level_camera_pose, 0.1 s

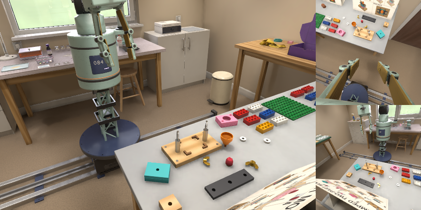R -138 202 711, 19 97 -15, -78 6 -63, 76. Camera 500, -2 49 87, 100 3 0
R465550428519597485422506437076

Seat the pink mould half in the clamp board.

R481554427523596487433506426076
